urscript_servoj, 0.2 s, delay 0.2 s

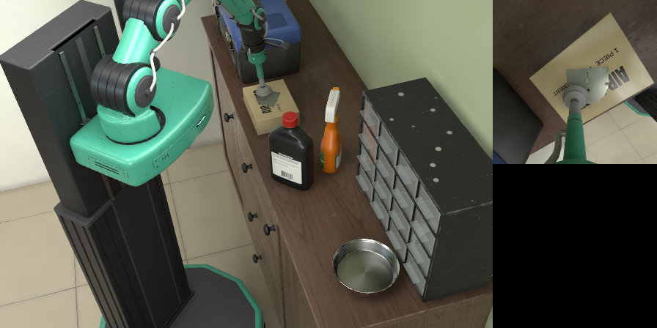R joints -92 54 18 71 -2 30 -99, 50 543 62, 2 12 -99, 22 -97 -11, 40. Torso joints 817. Camera 833 -687 1185, -42 58 -70, 85 51 -8
servoj([-1.5977, 0.9453, 0.3174, 1.2308, -0.0398, 0.5263, -1.7310])
rq_move(0)
set_torso([0.817])

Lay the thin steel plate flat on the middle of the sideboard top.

servoj([-1.5363, 0.9037, 0.3548, 1.2968, -0.0135, 0.4687, -1.8139])
